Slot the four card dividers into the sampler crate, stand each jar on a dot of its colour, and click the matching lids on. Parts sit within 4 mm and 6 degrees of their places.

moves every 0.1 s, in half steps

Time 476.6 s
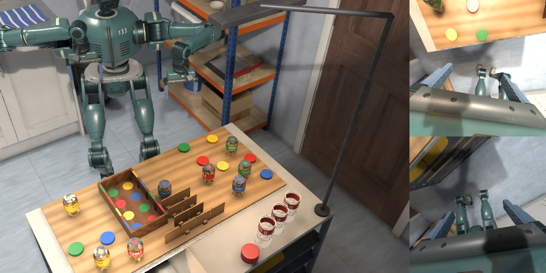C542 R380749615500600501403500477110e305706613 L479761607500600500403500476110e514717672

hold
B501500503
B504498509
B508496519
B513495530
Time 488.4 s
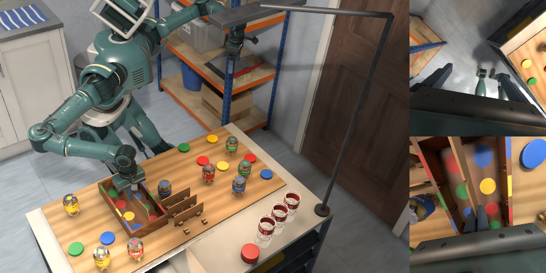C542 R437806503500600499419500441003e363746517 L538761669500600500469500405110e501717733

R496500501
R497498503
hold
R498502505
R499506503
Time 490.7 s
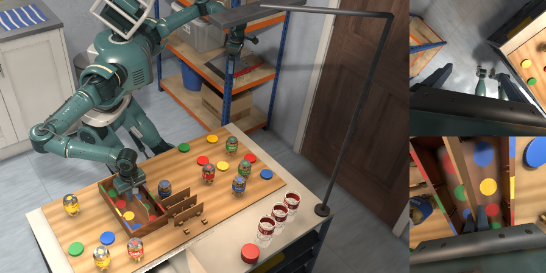C542 R437808503498600503419500441003e364744516 L538761669500600500469500405110e501717733

R498482505508500505500
R497488503508500505500
R499494503506500504500
R500502500503500503500
R500510500503500501500
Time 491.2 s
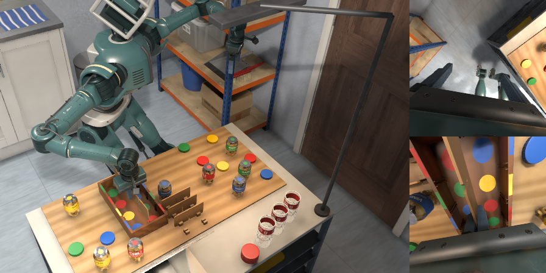C542 R436806504494599508419500441003e366743515 L538761669500600500469500405110e501717733

R500516500503500501500
R500516500503500501500
R500514500503500501500
R502508499
hold
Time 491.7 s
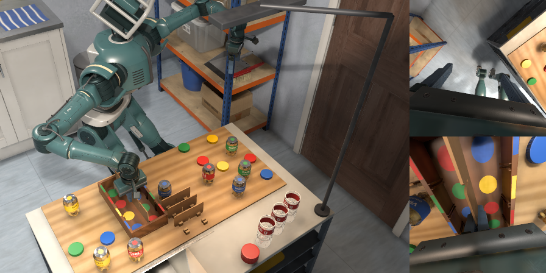C542 R436809504493599510419500441003e367743514 L538761669500600500468500405110e501717733

hold
R500504500503500503500
R500508500506500504500
R500514500508500504500
R500516500506500504500
R500520500506500504500
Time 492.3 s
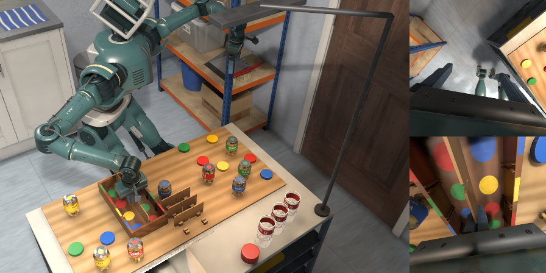C542 R436812504490598514419500441003e370742513 L538761669500600500469500405110e501717733

R500522500
R500520500503500501500
R500516500
R502514499
R500512500
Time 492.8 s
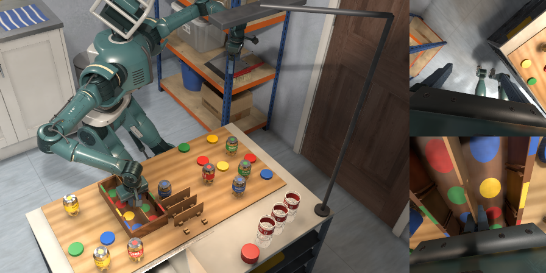C542 R436816504489598515419500441003e372741512 L538761669500600500469500405110e501717733

R500510500
R500512500503500501500
hold
hold
R500512500503500501517
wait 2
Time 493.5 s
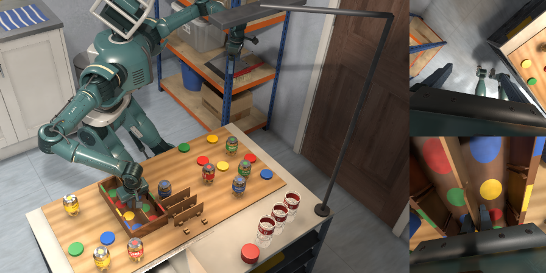C542 R436818504489598516419500441016e373741512 L538761669500600500469500405110e501717733

hold
R499488498497500499500
R501470497492500495500e476512511
R503442497483502487500e456518520
R504412494474502482500e450522527
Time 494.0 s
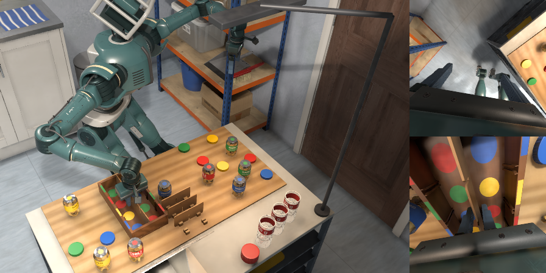C542 R437812503493599510419500442020e368743514 L538761669500600500469500405110e501718732

R522410490476516485504e479512512
R554438489487540494500
R578468487497556499500
R587484488502564499500
R585490488502566499500
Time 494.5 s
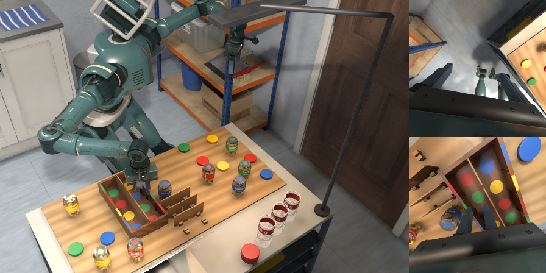C542 R451797500500600500403500474024e376740511 L538761669500600500469500405110e501717732

R584492487500564500500
R586492486500566500500
R587494488501566497500e588468490
R587492488501566497500
R584490487499564498500
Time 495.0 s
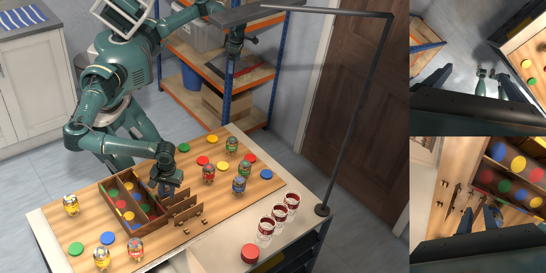C542 R473795497500600500406500533024e399732507 L538761669500600500469500405110e501717732

R584492487500564500500
R583494487500562500500
R575498490500556500500
R561504491499548498500
R540514494499532498500
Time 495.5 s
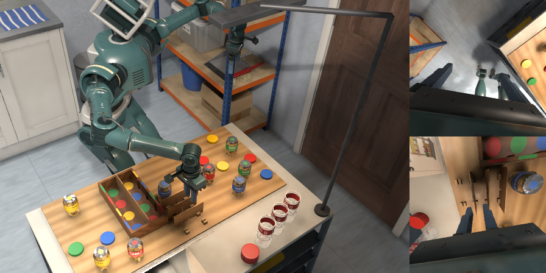C542 R494794494500600500436500577024e421729510 L538761669500600500469500405110e501717733

R519522495499516498500
R506520498
hold
hold
R500500500
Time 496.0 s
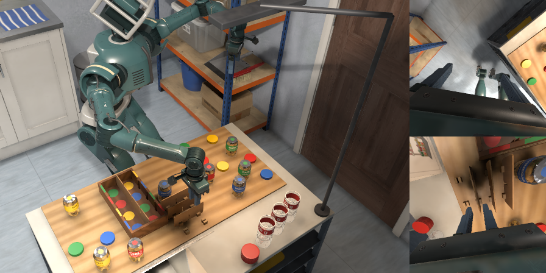C542 R496798494500600500441501581024e423730510 L538761669500600500469500405110e501717733

hold
R497510499
R495526498
R494538496
R497544497
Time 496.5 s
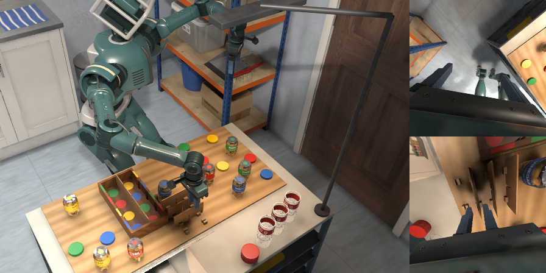C542 R495804493500600500441501581024e423732510 L538761669500600500469500405110e501717733

R499542498
R500536500
R500522500500500500494
R500510500
R500502500500500500494
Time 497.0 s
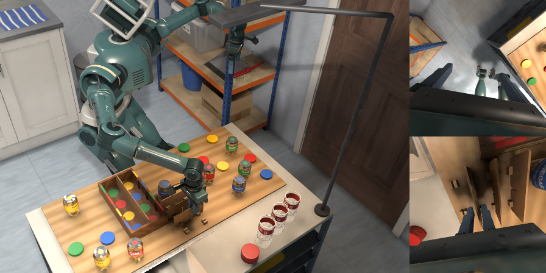C542 R495810493500600500441500581014e424735510 L538761669500600500469500405110e501717733

R500500500500500500494
R500500500500500500495e503492501
R500500500500500500496
R500498500500500500497
R498500501500500500497
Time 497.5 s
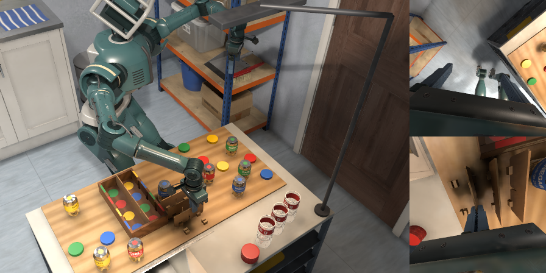C542 R495810493500600500441500581002e425734510 L538761669500600500469500405110e501717733

hold
hold
R500490500
R500474500
R500452500
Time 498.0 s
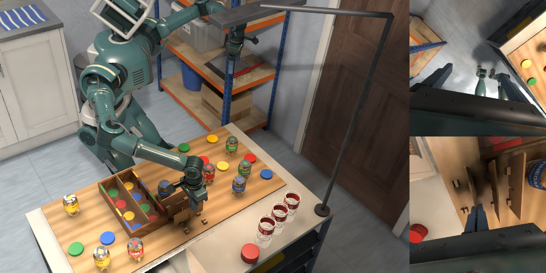C542 R495806493500600500441500581002e424733510 L538761669500600500469500405110e501717733

R500430500
R496414501
R489406506
R463420515
R424448530
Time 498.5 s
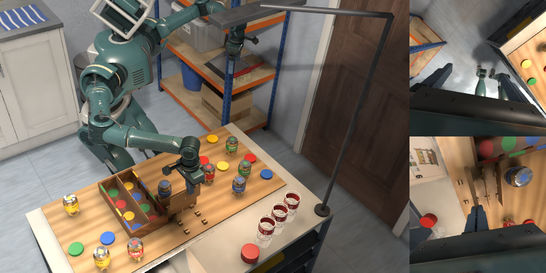C542 R490785495501600499441501581002e418726509 L538761669500600500469500405110e501717733

R396472542
R385486548
R385490548
R385492548
R385492548
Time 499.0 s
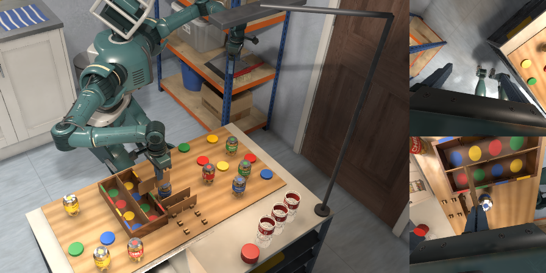C542 R460781507501600499441501581002e388733508 L538761669500600500469500405110e501717733

R384494548
R385494548e405564536
R389498546e416568543
R410512539e425550544
R437536525501502504500e435518538
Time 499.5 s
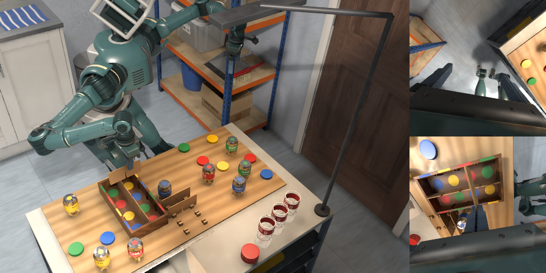C542 R434782518501600500441501581002e363749517 L538761669500600500469500405110e501717733

R466546512e458500526
R487538505
R498522501
R500512500
R502506499
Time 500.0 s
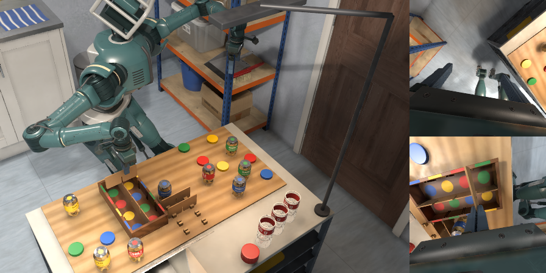C542 R431789519500600500442500581002e357749521 L538761669500600500468500405110e501717733

hold
hold
hold
R500504500
R501512502
R501520502
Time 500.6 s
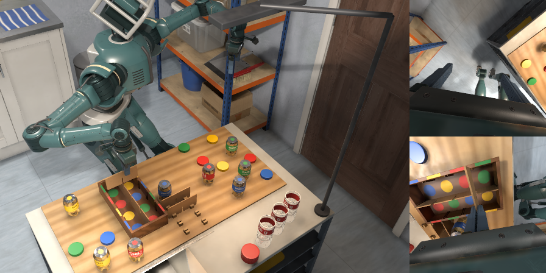C542 R431791520500600500442500581002e357748521 L538761669500600500469500405110e501717733

R500526500
R499528498
R500530500
R502530499
R502532499
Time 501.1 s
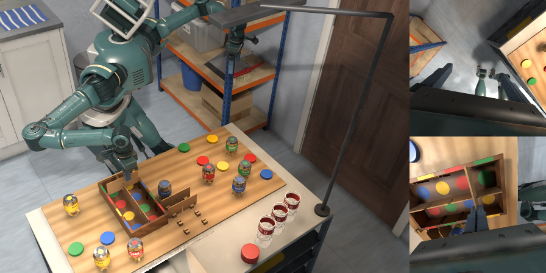C542 R431798519500600500442500581002e356748521 L538761669500600500469500405110e501717733

R500530500
R500532500
R500532500e498504501
R500530500e498504501
R500524500e500502500
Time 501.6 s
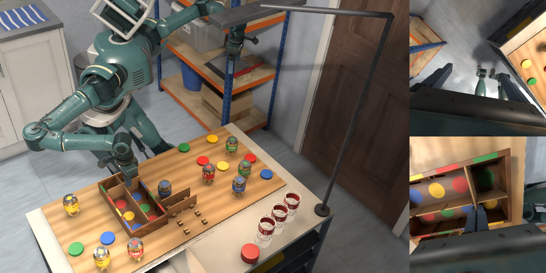C542 R431807520500600500442500581002e356748522 L538761669500600500469500405110e501718733

R501518497
R500510500
R500508500500500500504
hold
hold
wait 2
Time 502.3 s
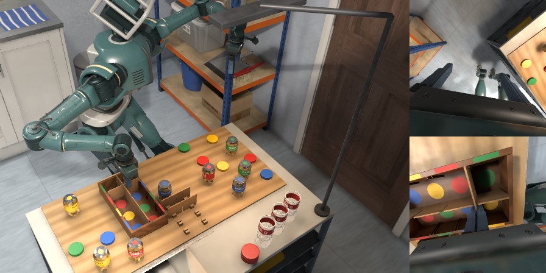C542 R431807519500600500442500581002e356748521 L538761669500600500468500405110e501717732

R500508500500500500518
hold
hold
hold
R500490500
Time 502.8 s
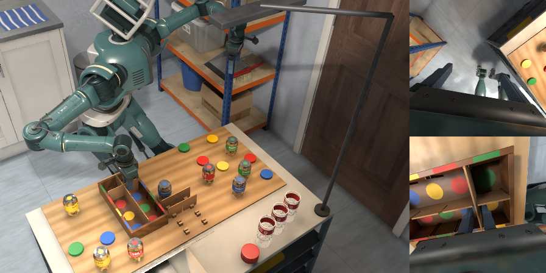C542 R431808519500600500442500581020e356747521 L538761669500600500469500405110e501717733

R500474500
R509450497
R525428493
R554434485500500500504
R589460474
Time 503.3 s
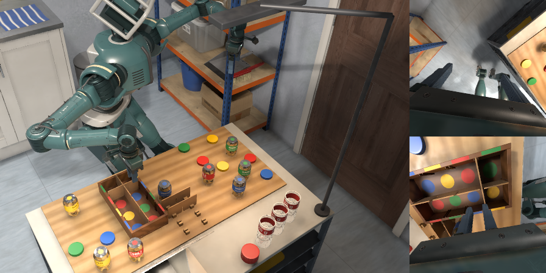C542 R439794517500600500442500581024e362745518 L538761669500600500469500405110e501717732

R612482468
R617490466
R619492465
R619492465e616458479
R617492466e617458490
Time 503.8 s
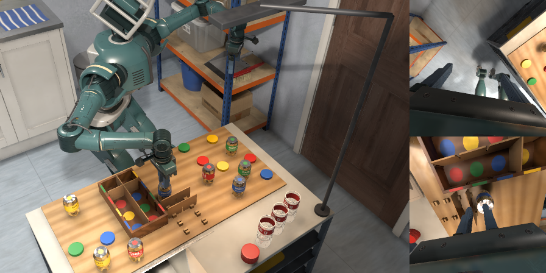C542 R470792508499600500442499581024e392734507 L538761669500600500468500405110e501717733

R613492466e608466499
R598504471e596476506
R571522479e573490508
R541534485e544506505
R518534491e518512502
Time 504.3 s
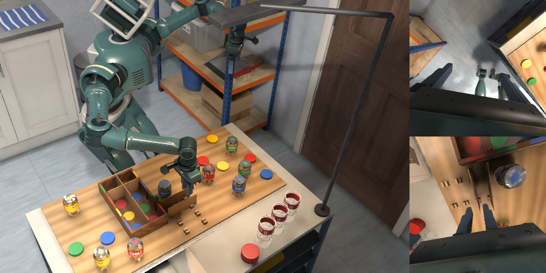C542 R489796503499600500442500581024e415729508 L538761669500600500468500405110e501717733

R505522496e504506501
hold
R498502501
hold
hold
R500500500
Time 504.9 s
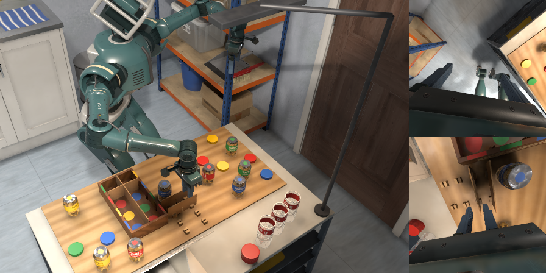C542 R489798503500600500442500581024e415730508 L538761669500600500469500405110e501717733

R500502500
R497516497
R494532496
R494544496
R497544499
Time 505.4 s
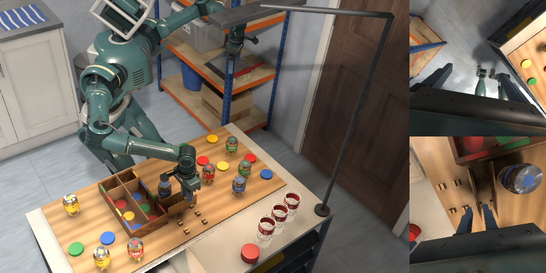C542 R489805502500600500442500581024e415732508 L538761669500600500468500405110e501717732

R498538501
R500530500500500500494
R500516500
R500506500500498500494
hold
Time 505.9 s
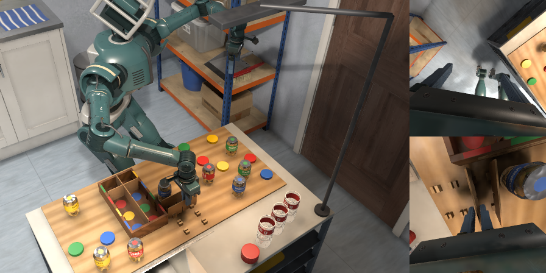C542 R488810502500600500441500581013e416734508 L538761669500600500468500405110e501717732

R500500500500500500496
hold
R500500500500500500497
hold
R500496500500500500497
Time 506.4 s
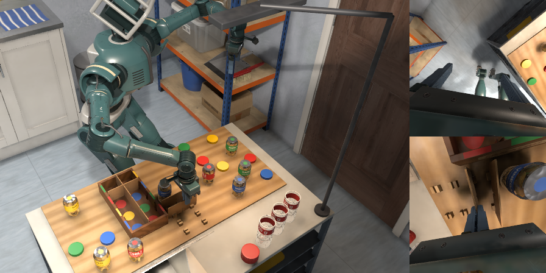C542 R488810502500600500441500581002e416734508 L538761669500600500469500405110e501717732

R500480500
R500460500
R500436500500500500504
R498418501
R486406503
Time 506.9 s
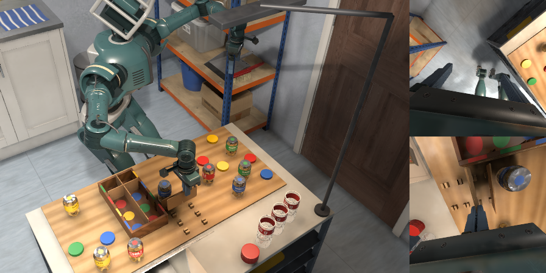C542 R488795502500600500441500581002e414731508 L538761669500600500469500405110e501717732

R467408503500500500500e459474498
R430434506
R395464508
R376480509
R371486508
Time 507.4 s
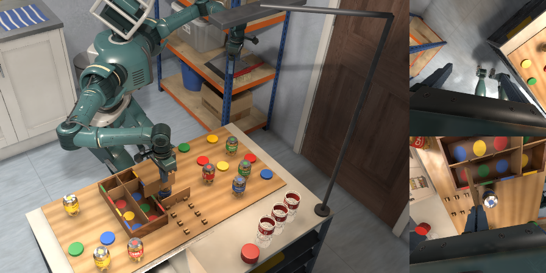C542 R465781504501600500441501581002e393732507 L538761669500600500468500405110e501717733

R374490509
R381496511
R409518507
R444540503
R473544501e471520515
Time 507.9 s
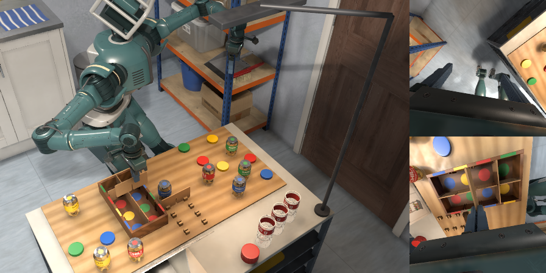C542 R442785506500600500441500581002e369743514 L538761669500600500469500405110e501717733

R490532502e488512507
R500518500e494506502
R502510499
hold
hold
hold
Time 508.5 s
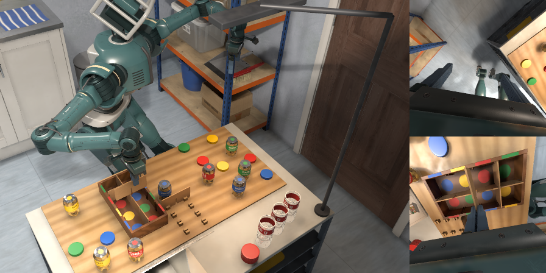C542 R441789506500600500441500581002e367745515 L538761669500600500469500405110e501718732

R497506499
R497514497
R497520499
R500526500
R500528500
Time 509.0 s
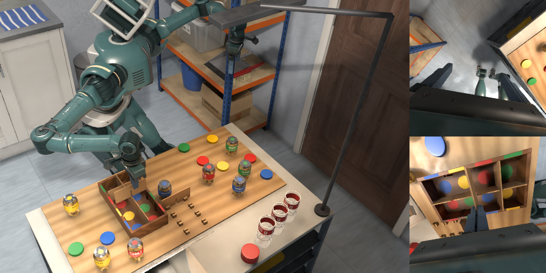C542 R441794506500600500441500581002e366745515 L538761669500600500469500405110e501718732

R500528500
R500530500
R500532500
R502532499
R500532500
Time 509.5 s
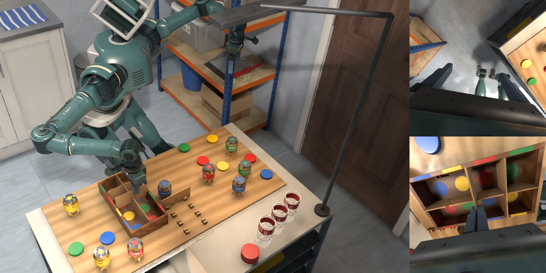C542 R441802506500600500441500581002e366745515 L538761669500600500469500405110e501718732

R502532499
R500530500
R499526498
R499518498
R502510499
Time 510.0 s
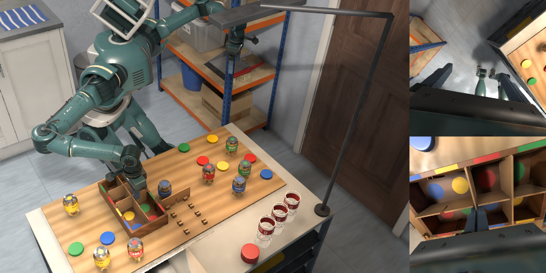C542 R441808506500600500441500581002e366744515 L538761669500600500468500405110e501718732

hold
hold
R500506500500500500518
hold
hold
hold
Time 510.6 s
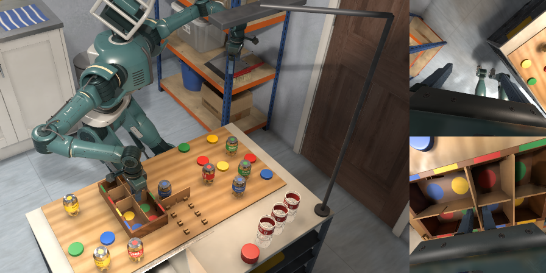C542 R441809505500600500441500581020e367744515 L538761669500600500469500405110e501718732

hold
hold
R500492500e499508503
R500476500
R507454502
R518432504
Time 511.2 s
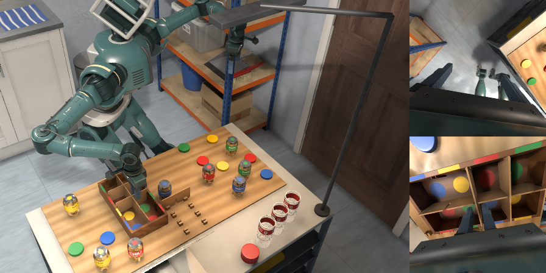C542 R441804506500600500441500581020e366745515 L538761669500600500468500405110e501717733

R547432506500500500504
R581454511
R605476515
R615486518
R612490517
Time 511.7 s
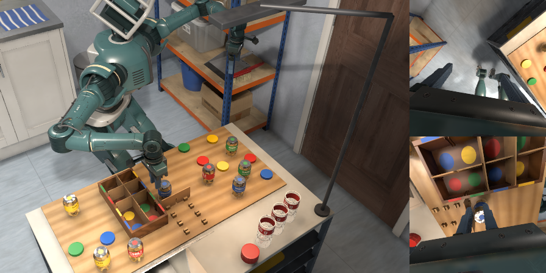C542 R462793509500600500441500581024e387735508 L538761669500600500469500405110e501717733

R605492515e604460492
R588502513e589468500
R563520509
R536532506
R515530501
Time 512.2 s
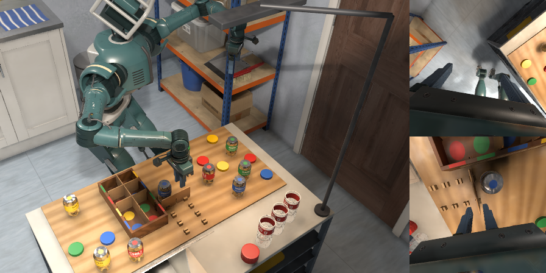C542 R482795512499600500441500581024e408729507 L538761669500600500469500405110e501717733

R504518499
R500508500
hold
hold
hold
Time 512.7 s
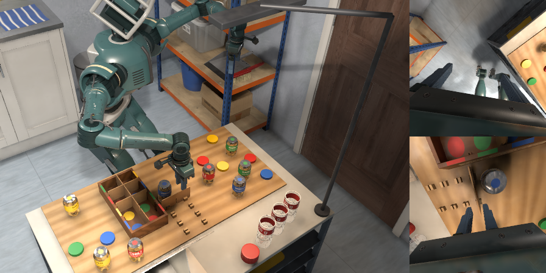C542 R483798512500600500441500581024e409729507 L538761669500600500469500405110e501717733

R497516497
R494534496
R495544498
R499544498
R500538500
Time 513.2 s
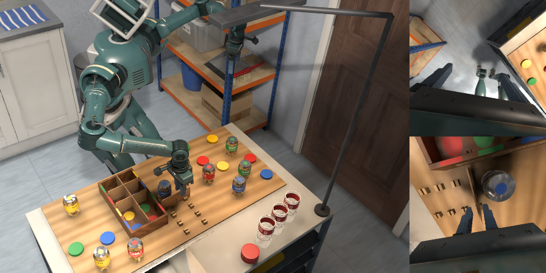C542 R482807511500600500441500581024e409732507 L538761669500600500469500405110e501717733

R500530500500500500494
R500516500
R500506500500500500494
R500500500
R500498500500500500496
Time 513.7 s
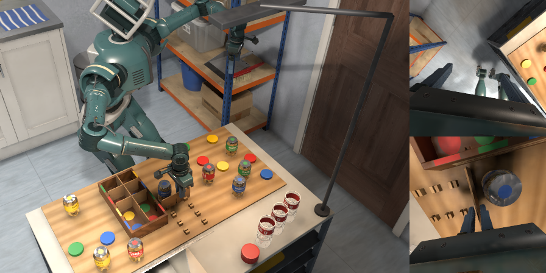C542 R482810512500600500441500581009e410733507 L538761669500600500469500405110e501717733

hold
R500500500500500500497
hold
R500498500500500500497
R500482500
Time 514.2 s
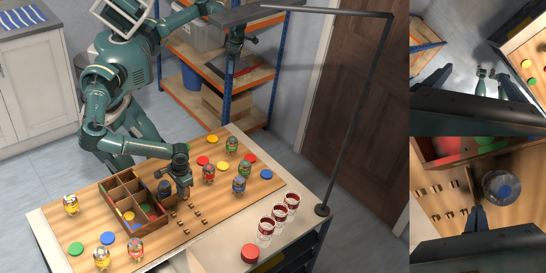C542 R482810512500600500441500581002e410733507 L538761669500600500469500405110e501717733

R500460500
R498436501500500500504
R496418499e485476501
R484414491
R462422478
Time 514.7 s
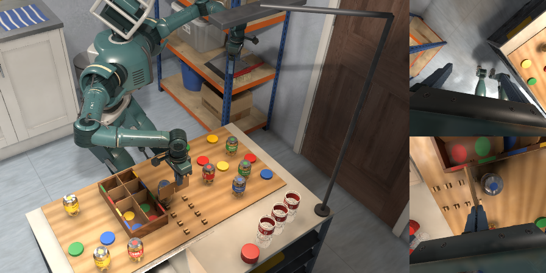C542 R480791510500600500441500581002e406729507 L538761669500600500469500405110e501717733

R431444457
R407464442
R397478437
R399482439
R421500452
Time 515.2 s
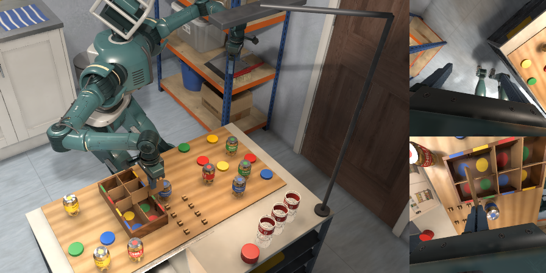C542 R456783495501600500441500581002e384735508 L538761669500600500468500405110e501717733

R445522467
R472530480
R491528493
R499518498
R500510500
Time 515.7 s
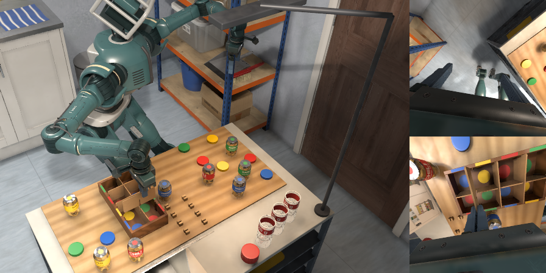C542 R451789492500600500441500581002e378739510 L538761669500600500469500405110e501717733

hold
hold
hold
R498506501
R498514501
R497522499
